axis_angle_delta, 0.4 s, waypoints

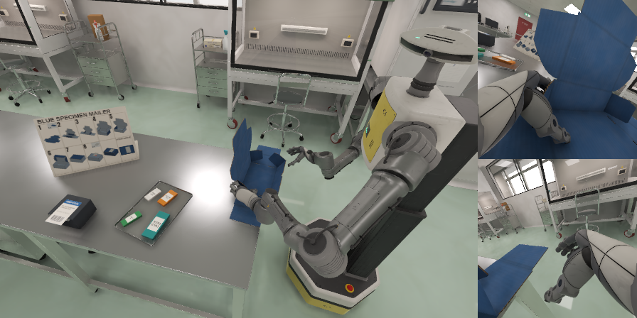R 413 -202 3, 76 5 -65, 13 -99 7, 88, tips 10 -1 134, 25 103 135, 6 103 135, -12 103 131. L 594 119 32, 15 -85 -50, -98 -5 -20, 91, tips 10 2 134, 25 -105 135, 6 -104 135, -12 -99 131. Base. Camera 427 874 894, 20 -72 -66, -96 -29 3

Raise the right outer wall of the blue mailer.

right position: 0.3 -0.4 -2.4; rotation: 0.60 -0.37 -0.71 15.2; gripper: 8.8; thumb: 0.0 0.0 0.0; index: 0.0 -0.1 0.0; middle: 0.0 0.0 0.0; ring: 0.0 0.0 0.0
left position: 0.1 0.0 -0.4; rotation: 0.20 -0.98 0.10 1.2; gripper: 9.0; thumb: -0.1 0.0 0.0; index: 0.0 0.1 0.0; middle: 0.0 0.1 0.0; ring: 0.0 -0.1 0.0
base: 0.0 0.0 0.0
